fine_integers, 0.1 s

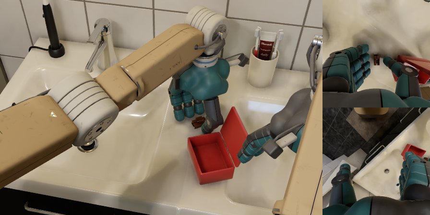R 632 79 1073, -1 0 -100, 0 100 0, 156, tips 0 -96 181, 43 93 184, 14 93 184, -14 93 184, -43 93 184. L 692 423 877, 0 -3 -100, -16 -99 3, 41, tips 0 35 180, 43 -31 183, 14 -31 183, -14 -31 183, -43 -31 183. Camera 216 -142 1666, 37 59 -72, 84 -54 -1
63219,7864,107298,-48,-31352,77,15640,0,-9582,18063,4273,9285,18368,1424,9285,18368,-1424,9285,18368,-4273,9285,18368,69236,42256,87729,31014,-2550,-28,4076,0,3516,18038,4273,-3140,18343,1424,-3140,18343,-1425,-3140,18343,-4273,-3139,18343

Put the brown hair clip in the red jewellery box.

63316,7943,107302,-52,-31376,46,15640,0,-9581,18064,4273,9284,18368,1424,9284,18368,-1424,9284,18368,-4273,9284,18368,69134,42276,87319,30946,-2559,-40,3773,0,3216,18038,4273,-2846,18346,1424,-2846,18346,-1424,-2846,18346,-4273,-2846,18346
